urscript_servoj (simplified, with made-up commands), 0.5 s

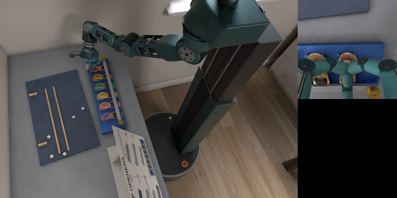R joints 50 49 35 37 -100 69, 457 -350 59, 0 0 -100, -47 -88 -1, 1, tips 0 -9 137, 7 4 138, -8 5 137. Torso joints 714. Base. Camera 419 488 1135, -19 -46 -87, -97 24 9
servoj([0.8785, 0.8532, 0.6190, 0.6531, -1.7419, 1.2026])
rq_move(254)
set_thumb([0.000, -0.009, 0.137])
set_index([0.007, 0.004, 0.138])
set_middle([-0.008, 0.005, 0.137])
set_torso([0.714])
set_base([0.000, 0.000, 0.0000])

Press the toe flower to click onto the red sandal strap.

servoj([0.8771, 0.8881, 0.5062, 0.6466, -1.6803, 1.1569])
rq_move(255)
set_thumb([0.000, 0.000, 0.133])
set_index([-0.003, -0.001, 0.132])
set_middle([0.001, -0.001, 0.132])
set_base([0.000, 0.000, 0.0002])
